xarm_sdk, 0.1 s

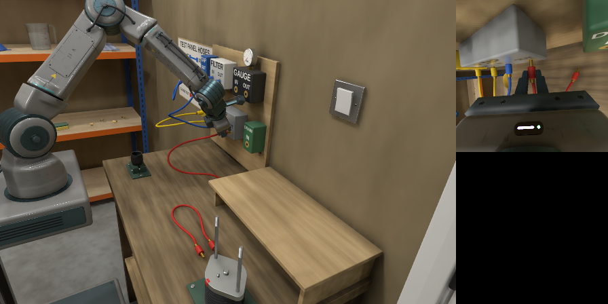R 644 -3 173, 46 44 -77, -3 -86 -50, 15. Camera 127 -888 582, 47 77 -43, 86 -51 5
arm.set_servo_cartesian([644.1, -3.2, 173.2, -147.1, -22.7, -15.8])
arm.set_gripper_position(117)

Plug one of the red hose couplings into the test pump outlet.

arm.set_servo_cartesian([653.5, -3.1, 173.0, -147.0, -22.8, -15.9])
arm.set_gripper_position(0)
